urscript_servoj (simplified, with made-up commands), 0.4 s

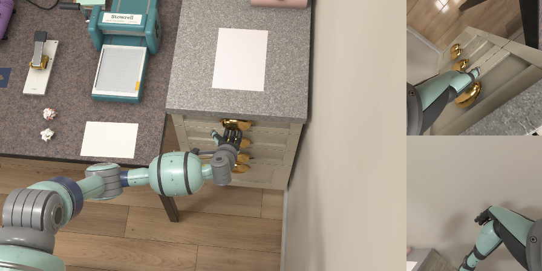R joints 61 40 -22 136 69 -84 100, 447 -74 475, 6 86 -51, 100 -8 -1, 96, tips 15 -12 123, 21 106 124, 4 106 125, -13 107 122. L joints 4 31 8 90 -26 -82 -103, 421 665 60, 11 99 8, -1 -8 100, 0, tips 65 -95 80, 23 -80 105, 5 -84 111, -13 -79 107. Torso joints 368. Camera 501 -22 1455, -10 40 -91, 99 11 -6
right: servoj([1.0729, 0.7067, -0.3892, 2.3678, 1.2050, -1.4585, 1.7390])
right: rq_move(0)
right: set_thumb([0.015, -0.012, 0.123])
right: set_index([0.021, 0.106, 0.124])
right: set_middle([0.004, 0.106, 0.125])
right: set_ring([-0.013, 0.107, 0.122])
left: servoj([0.0653, 0.5338, 0.1428, 1.5695, -0.4540, -1.4360, -1.7980])
left: rq_move(255)
left: set_thumb([0.065, -0.095, 0.080])
left: set_index([0.023, -0.080, 0.105])
left: set_middle([0.005, -0.084, 0.111])
left: set_ring([-0.013, -0.079, 0.107])
set_torso([0.368])

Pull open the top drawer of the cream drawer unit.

right: servoj([1.0677, 0.7120, -0.3826, 2.3690, 1.2097, -1.4555, 1.7359])
left: servoj([0.0395, 0.4570, 0.1011, 1.7015, -0.4998, -1.5310, -1.8202])
left: set_thumb([0.065, -0.096, 0.079])
left: set_ring([-0.013, -0.079, 0.106])
